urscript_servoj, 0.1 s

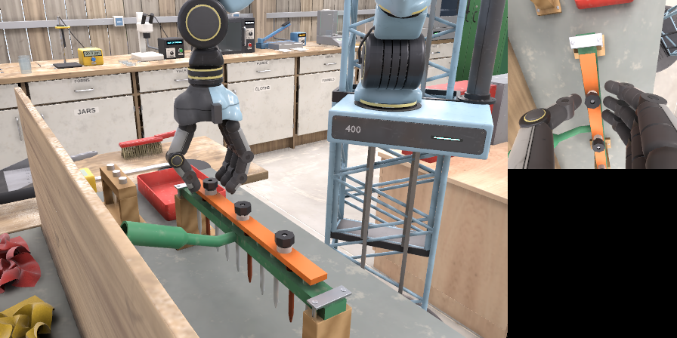R joints -15 30 -52 122 35 44 165, 530 -245 177, 0 0 -100, -71 70 0, 38, tips 0 -32 176, 30 29 178, 0 30 178, -30 30 178. Torso joints 522. Camera 1210 144 495, -85 -38 -36, -40 92 -1
servoj([-0.2667, 0.5234, -0.9102, 2.1313, 0.6088, 0.7662, 2.8785])
rq_move(191)
set_thumb([0.000, -0.032, 0.176])
set_index([0.030, 0.029, 0.178])
set_middle([0.000, 0.030, 0.178])
set_ring([-0.030, 0.030, 0.178])
set_torso([0.522])

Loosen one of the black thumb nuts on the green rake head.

servoj([-0.2613, 0.5209, -0.9031, 2.1309, 0.6035, 0.7641, 2.8572])
rq_move(207)
set_thumb([0.000, -0.026, 0.176])
set_index([0.030, 0.023, 0.178])
set_middle([0.000, 0.024, 0.178])
set_ring([-0.030, 0.024, 0.178])
